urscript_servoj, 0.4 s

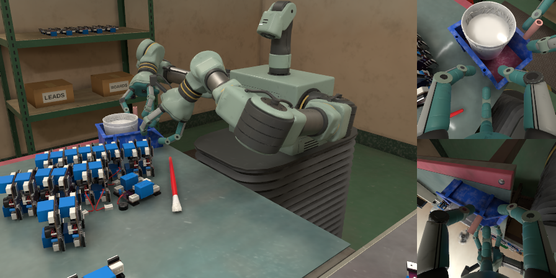R joints 95 81 -63 141 -101 77 77, 381 -230 58, 50 51 -70, -80 59 -15, 48, tips 0 -32 146, 27 16 146, -27 16 146. L joints 101 17 -74 125 -132 91 -25, 409 -100 55, 38 -55 -74, -45 -81 37, 47, tips 0 32 146, 26 -15 146, -28 -16 146. Torso joints 58. Camera 894 759 410, -58 -73 -36, -79 62 0
servoj([1.6560, 1.4057, -1.0987, 2.4643, -1.7660, 1.3454, 1.3486]) # right
rq_move(169) # right
set_thumb([0.000, -0.032, 0.146]) # right
set_index([0.027, 0.016, 0.146]) # right
set_middle([-0.027, 0.016, 0.146]) # right
servoj([1.7594, 0.2916, -1.2878, 2.1896, -2.3097, 1.5826, -0.4364]) # left
rq_move(171) # left
set_thumb([0.000, 0.032, 0.146]) # left
set_index([0.026, -0.015, 0.146]) # left
set_middle([-0.028, -0.016, 0.146]) # left
set_torso([0.058])

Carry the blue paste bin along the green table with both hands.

servoj([1.6083, 1.3755, -1.1286, 2.4726, -1.8386, 1.3015, 1.3944]) # right
rq_move(193) # right
set_thumb([0.000, -0.029, 0.147]) # right
set_index([0.025, 0.014, 0.147]) # right
set_middle([-0.026, 0.015, 0.147]) # right
servoj([1.7275, 0.2602, -1.3258, 2.1615, -2.3609, 1.5590, -0.4277]) # left
rq_move(193) # left
set_thumb([0.000, 0.029, 0.146]) # left
set_index([0.025, -0.014, 0.146]) # left
set_middle([-0.025, -0.014, 0.146]) # left
